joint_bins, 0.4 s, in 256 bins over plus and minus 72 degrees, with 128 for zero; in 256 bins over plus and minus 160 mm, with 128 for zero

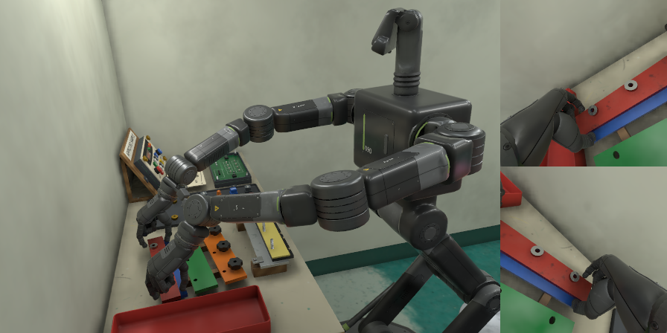R joints 88 9 -107 40 83 -43 32, 713 -97 43, 0 0 -100, 99 14 0, 31, tips 15 16 124, 14 79 125, 6 44 65, -10 42 58, -22 40 52. L joints 88 18 -102 58 61 -55 62, 682 132 43, 0 0 -100, -99 -14 0, 31, tips 15 -16 124, 15 -79 126, 6 -44 65, -10 -42 58, -22 -41 52. Torso joints 312. Base. Camera 621 870 637, -19 -90 -38, -97 23 -7

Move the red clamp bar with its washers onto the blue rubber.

130 129 129 131 128 126 129 96 128 127 128 129 127 128 128 128 132 128 127 132 128 128 131 130 129 129 130 129 126 128 97 128 129 128 128 128 128 128 128 132 128 129 131 129 129 131 128 128 128 128
